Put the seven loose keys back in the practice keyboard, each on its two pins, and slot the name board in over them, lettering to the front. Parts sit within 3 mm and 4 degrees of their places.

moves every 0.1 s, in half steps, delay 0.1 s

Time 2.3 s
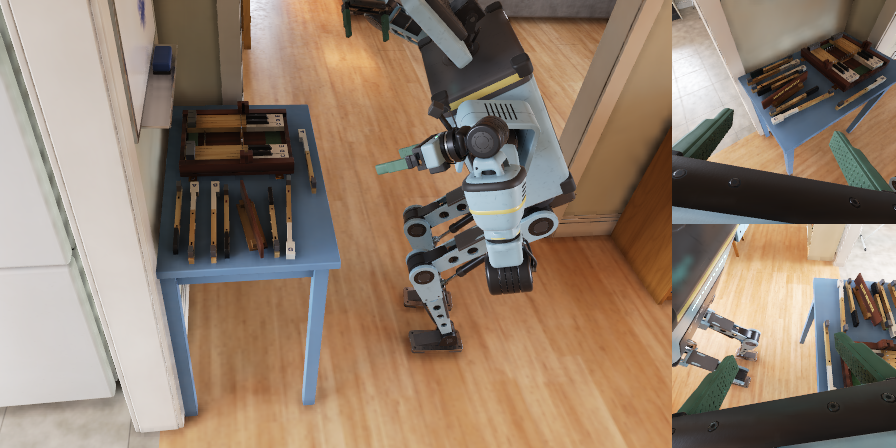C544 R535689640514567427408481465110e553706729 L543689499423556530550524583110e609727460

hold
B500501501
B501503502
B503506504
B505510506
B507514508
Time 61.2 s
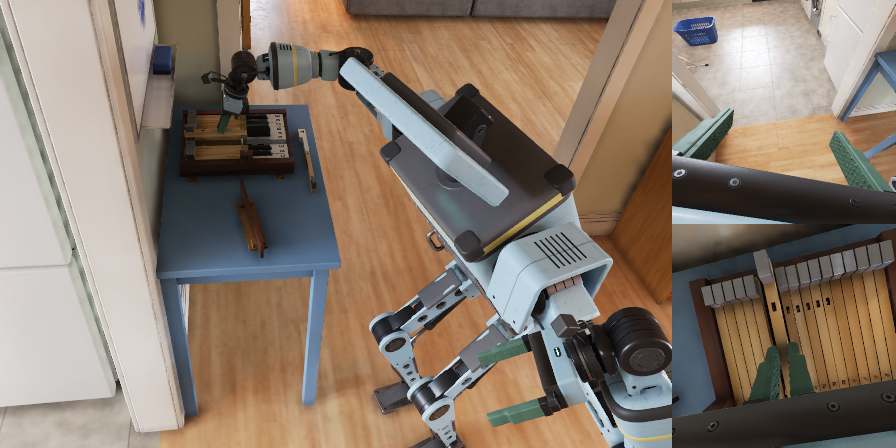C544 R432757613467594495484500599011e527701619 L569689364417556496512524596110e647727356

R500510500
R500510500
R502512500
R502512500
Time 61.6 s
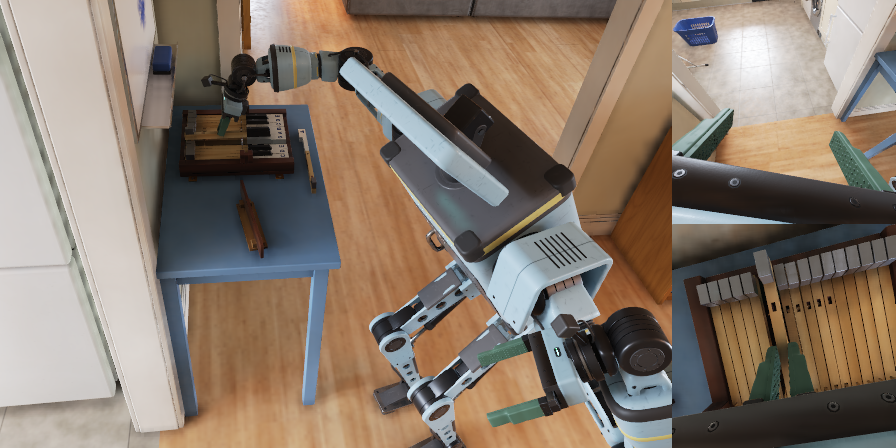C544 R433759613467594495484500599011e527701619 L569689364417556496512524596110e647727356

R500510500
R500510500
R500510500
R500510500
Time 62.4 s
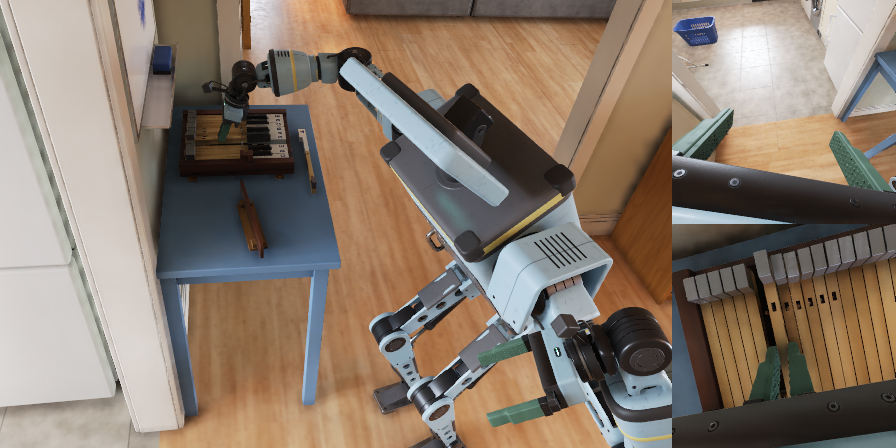C544 R433764613467594495485499599011e527701619 L569689364417556496512524596110e647727356

R500506500
hold
hold
R500498500500500500513
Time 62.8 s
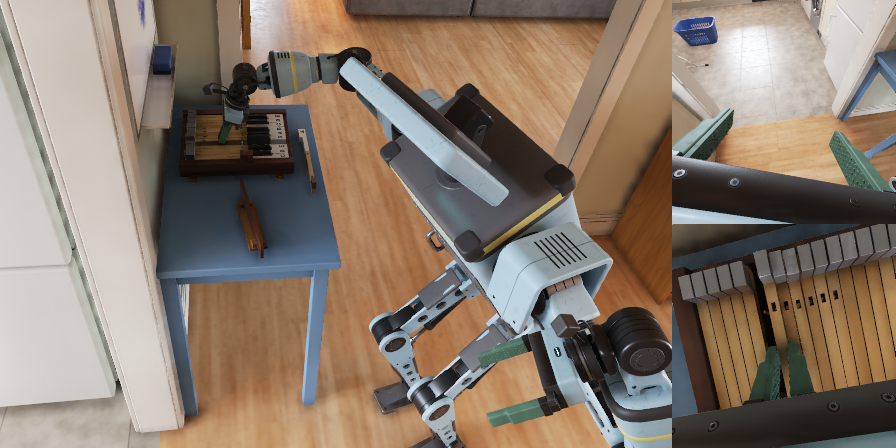C544 R433765613466594495484500599011e527701619 L569689364417556496512524596110e647727356

hold
hold
hold
hold
R502484500
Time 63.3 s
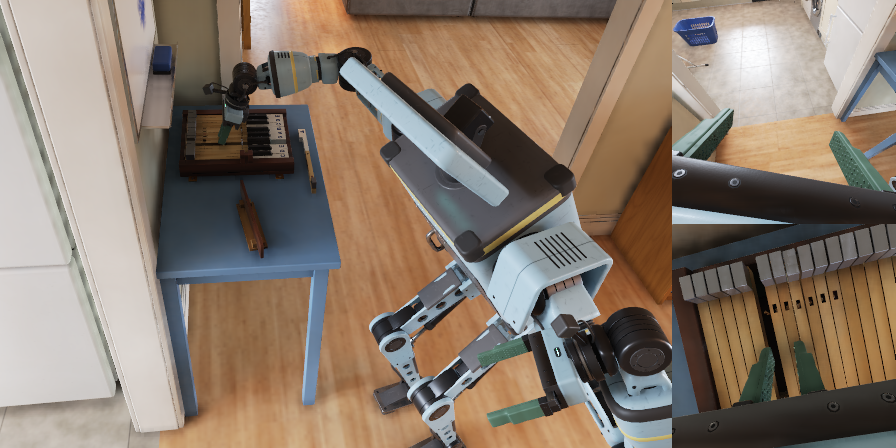C544 R433765613466594495484500599024e527701619 L569689364417556496512524596110e647727356

R502464500500500500504
R513446497500492498500
R529442491501480496500
R557460486504462493500
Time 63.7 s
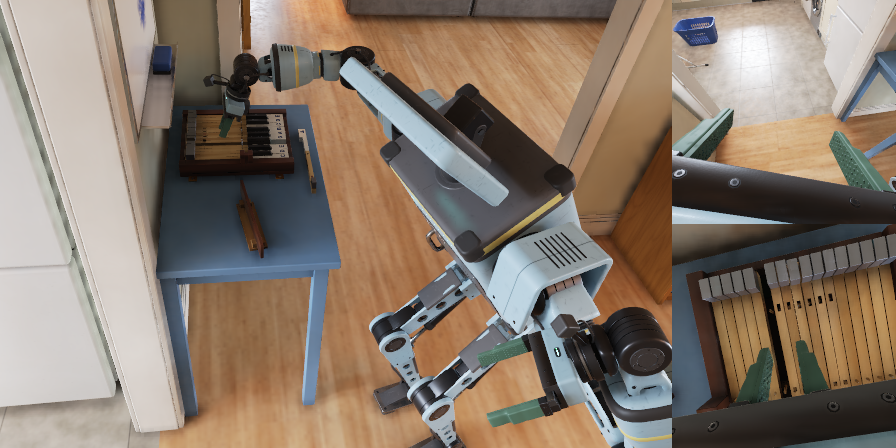C544 R436755612468594493478499598028e530700620 L569689364417556496512524596110e647727356

R580486479507448489500e551494517
R591502476507440487500e556496516
R595504475508436485500e554496514
R597504477508436485500e548496512
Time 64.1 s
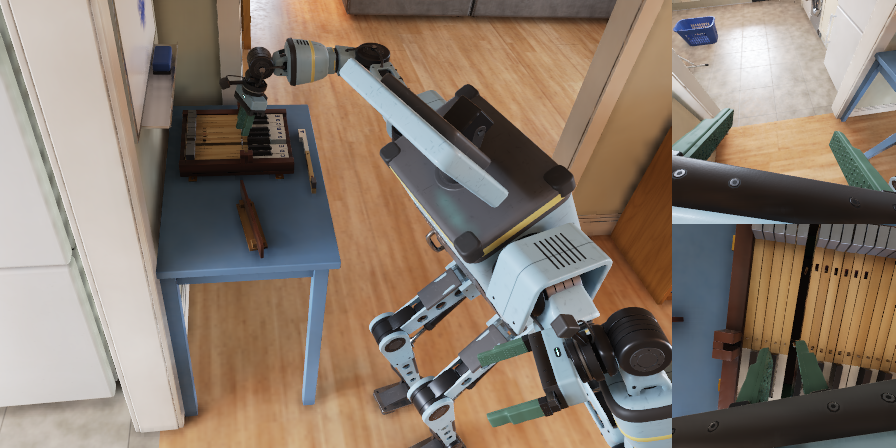C544 R454753607480597488440498580028e541699624 L569689364417556496512524596110e646727355

R595504477507438487500
R594506479511438490500
R596508479513436491500
R592502480514436493500
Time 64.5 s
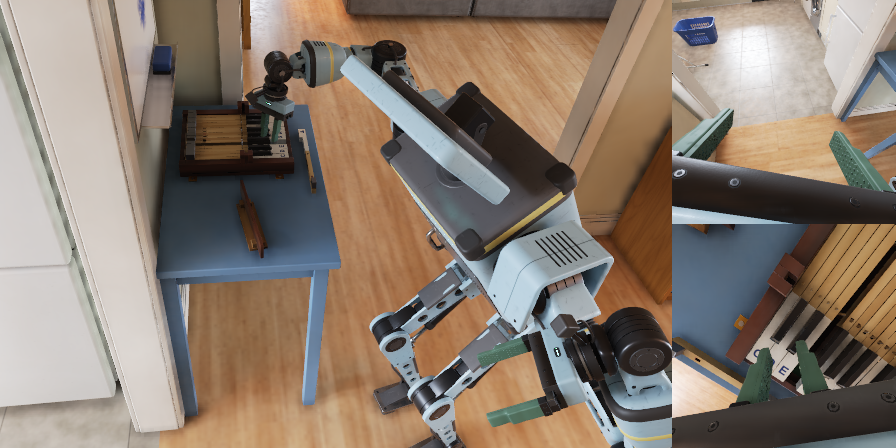C544 R474754602493599489410499544028e553697626 L569689364417556496512524596110e647727356

R591502482514438495500e560492501
R589504482512440495500e560494499
R583506482512444495500e556494498
R566518486509454496500e544490497
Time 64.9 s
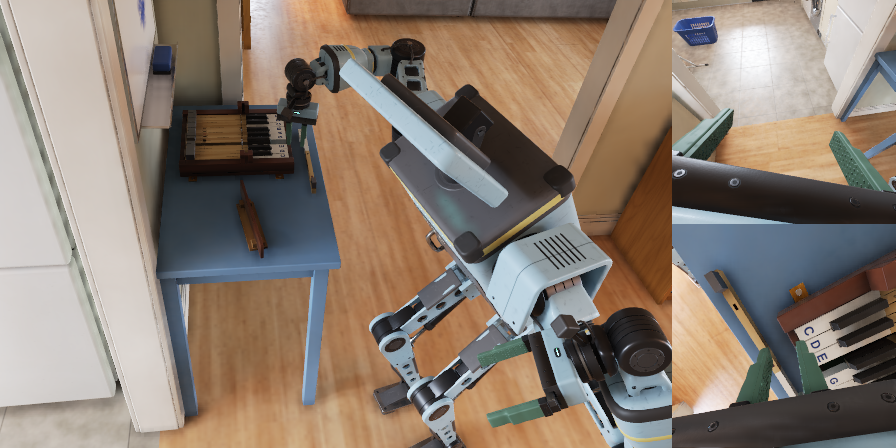C544 R493755598500600497400500501028e566695626 L569688364417556496512524596110e646727356

R546536491507466498500e530494497
R526542496504482499500e515500500
R509536498e500504500
R500522500
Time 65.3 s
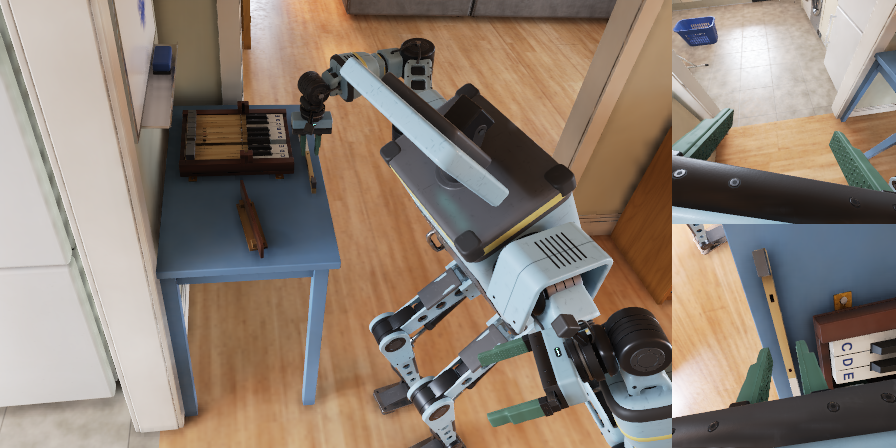C544 R500762597500600501401500485028e570694626 L569689364417556496512524596110e647727356

hold
R500500500
hold
R500502500
R501510502
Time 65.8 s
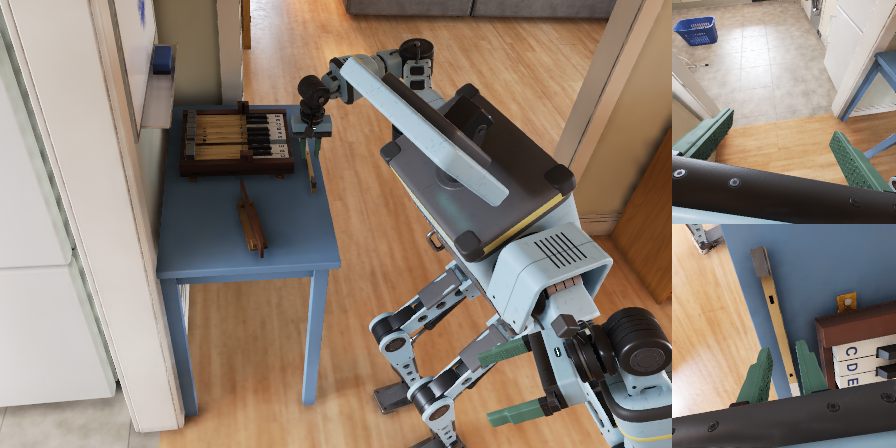C544 R500763597500600501401501485028e570694626 L569689364417556496512524596110e647727356

R503522503
R503532503
R501536502498500500500
R501532502
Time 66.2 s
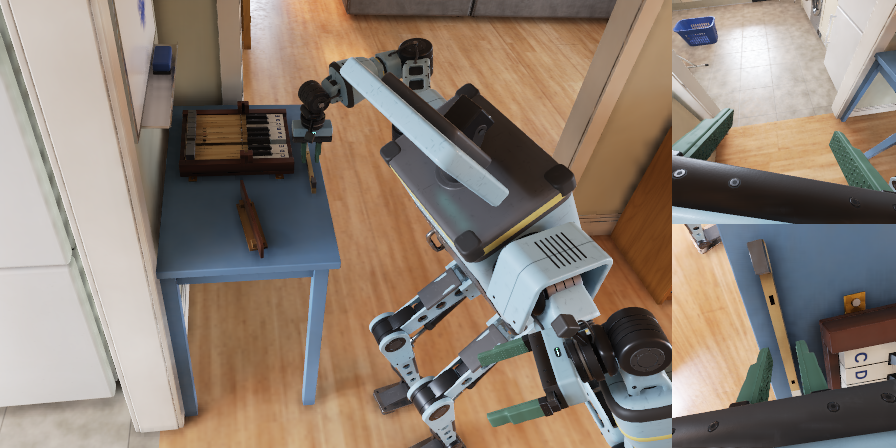C544 R500769598501600500401501485028e569694626 L569689364417556496512524596110e647727356

R500526500500500500472
R500514500
hold
R500500500
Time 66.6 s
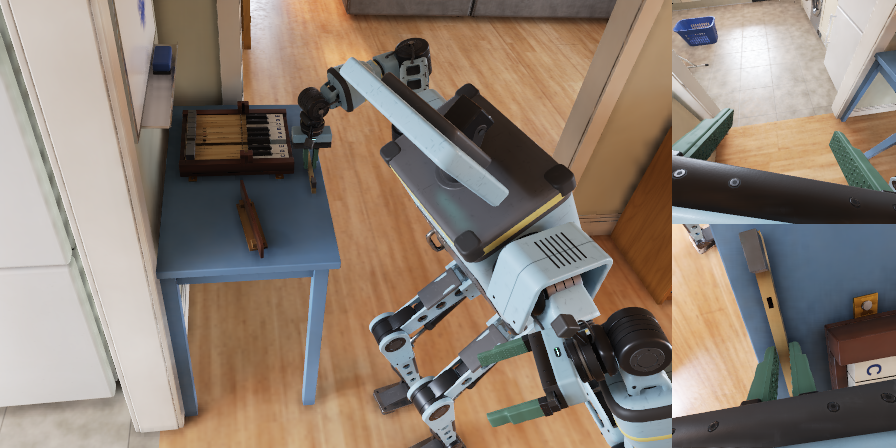C544 R500773598501600500401501485012e568694626 L569689364417556496512524596110e647727356

R500498500
R500482500e506506500
R500460500e513504499
R500434500e515496498
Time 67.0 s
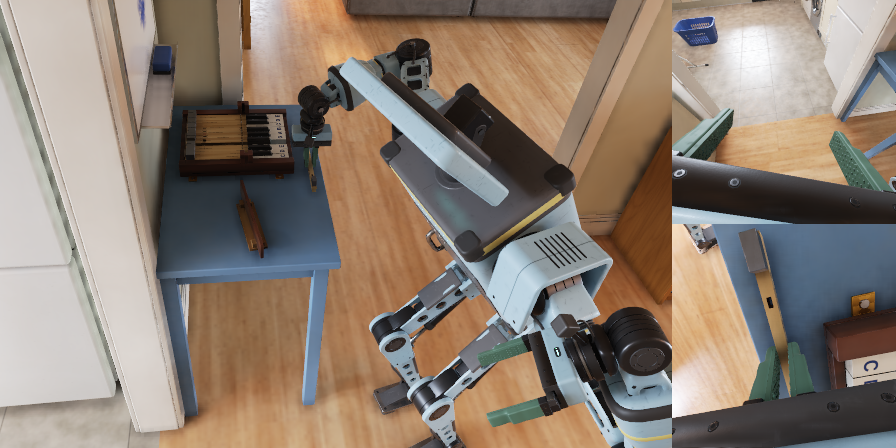C544 R500769598501600500401501485011e569695626 L569689364417556496512524596110e646727356

R498416500500504500500e511492497
R476416504500516500500e487498501
R450430508500532500500
R427460512500550498500
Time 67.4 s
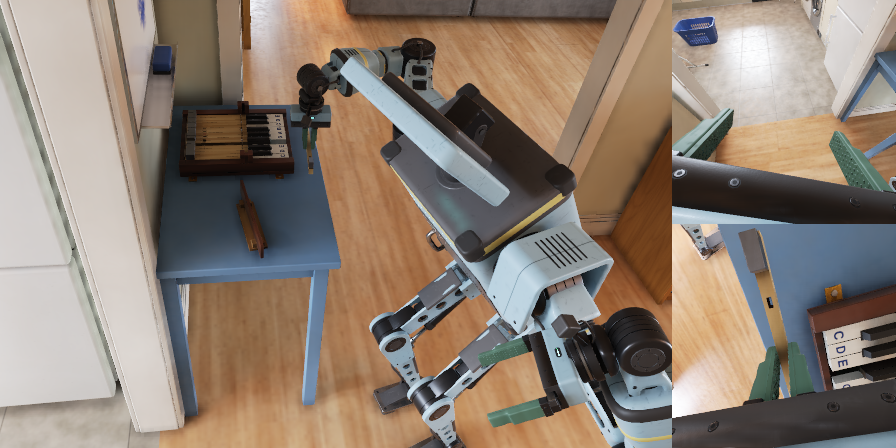C544 R495752599500600500400500497011e567694626 L570688364417556496512524596110e647727356

R411486516502560499500
R403498516502564500500
R401500516502566500500e411516492
R403500516502566500500e413518486
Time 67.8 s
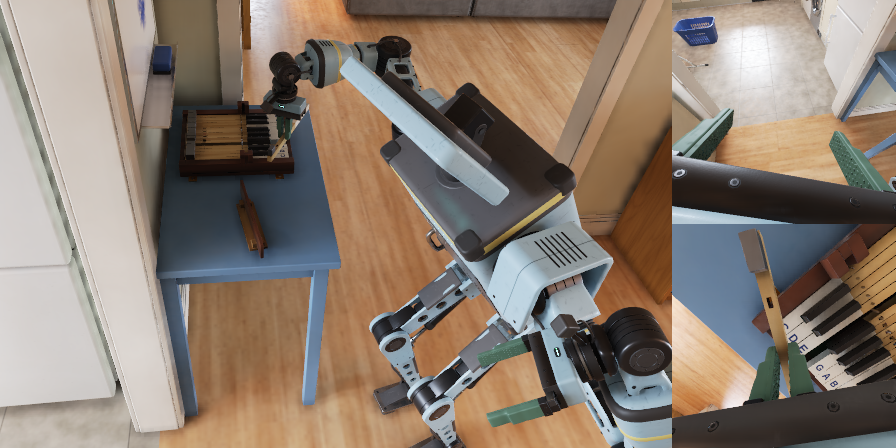C544 R476750602502600501410502543011e548695625 L569689364417556496512524596110e647727356

R401498516502566500500e412522481
R403500516502566500500
R400498518502566500500
R404502519502566500500
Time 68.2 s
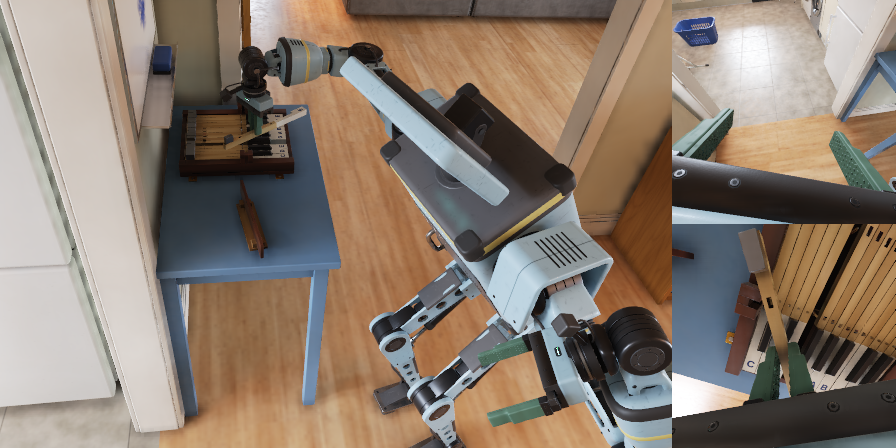C544 R454750606503600500441502581011e528699620 L569689364417556496512524596110e647727356

R405500517504564501500
R417506516504558501500
R433514512502546500500
R458524510502528500500
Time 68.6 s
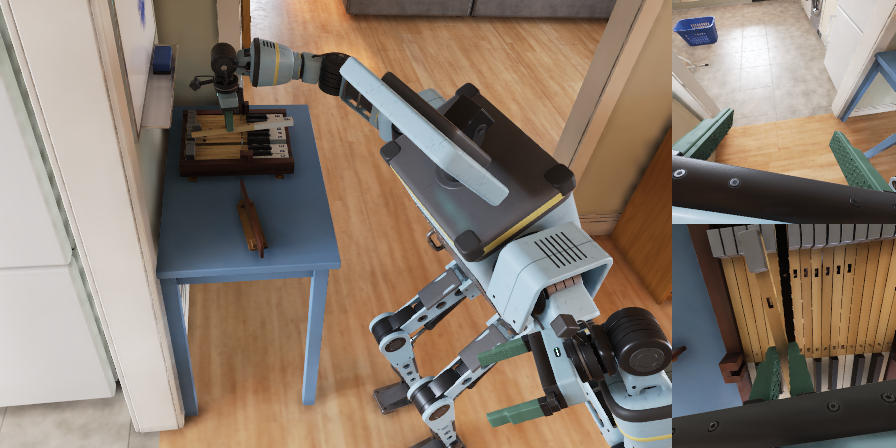C544 R437752609503600500480501598011e512703610 L569689364417556496512524596110e647727356

R482532506502512500500
R495524503
hold
hold
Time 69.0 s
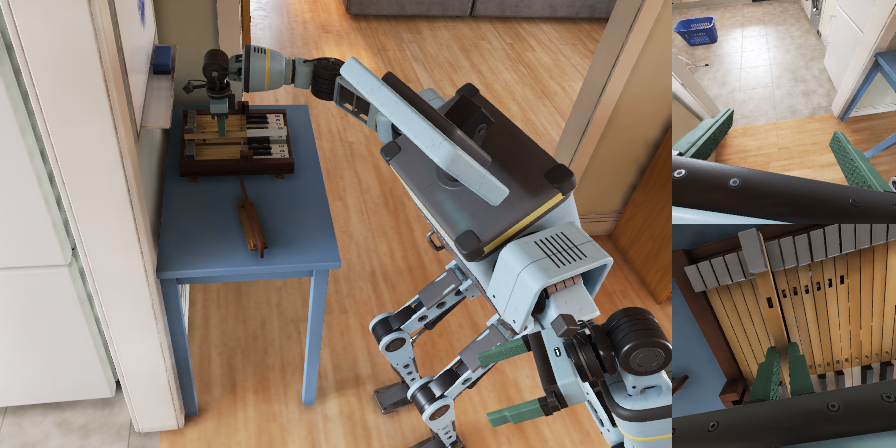C544 R434756609503600501485500599011e510704609 L569689364417556496512524596110e647727356

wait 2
R502500500
R502502500
R502504500
R500506500
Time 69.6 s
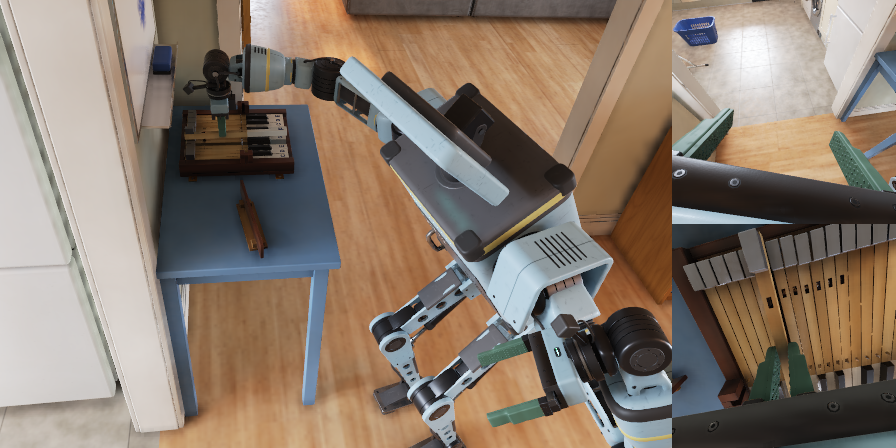C544 R435757609503600501485500599011e510704609 L569689364417556496512524596110e647727356

R500508500
R500510500
R502510500
R502510500
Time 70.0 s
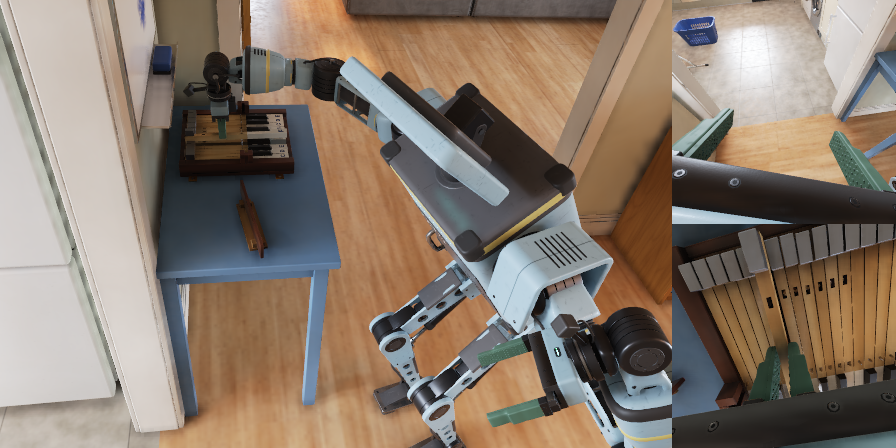C544 R435759609503600501485500599011e510705609 L569689364417556496512524596110e647727356

R500510500
R498512500
R500512500
R500510500
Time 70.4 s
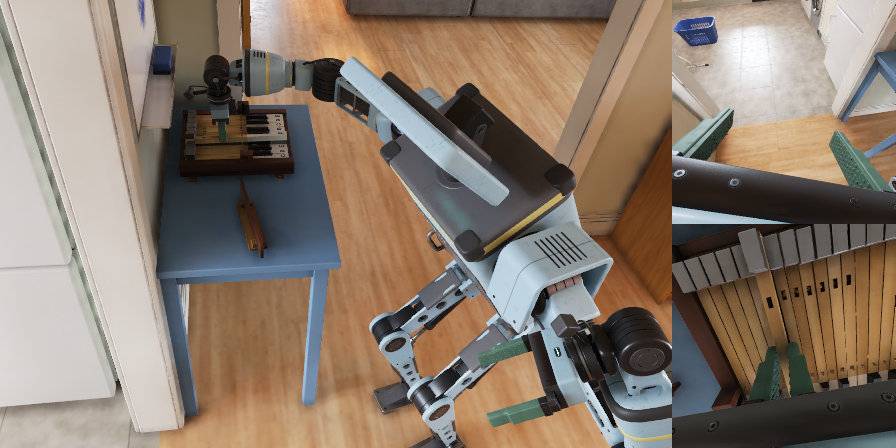C544 R435762609503600501485500599011e510705609 L569689364417556496512524596110e647727356

R500510500
R500510500
R500512500
R500510500500500502500
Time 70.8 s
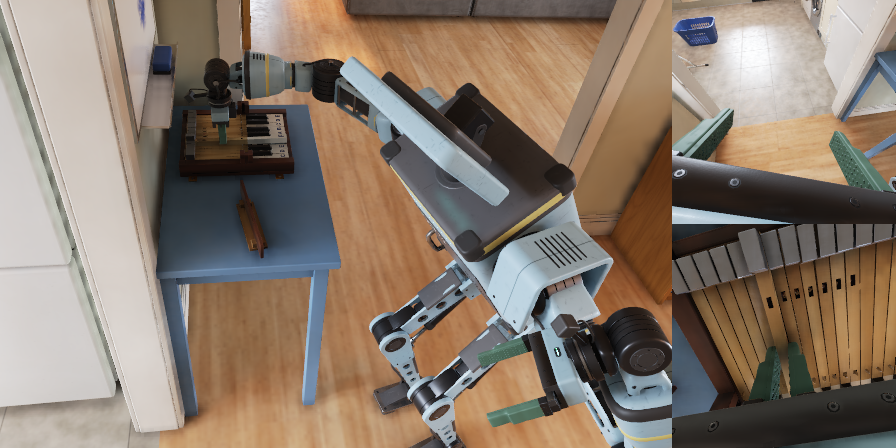C544 R435764610503600501485500599011e510706609 L569689364417556496512524596110e647727356

R500510500
R502508500499500504500
hold
hold
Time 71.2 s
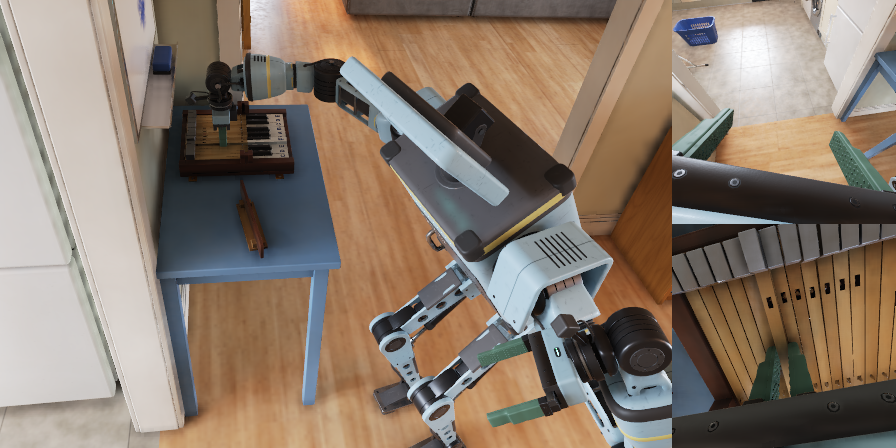C544 R435766610501600500485500599011e511706610 L569689364417556496512524596110e647727356

hold
R498500500500500500513
hold
hold
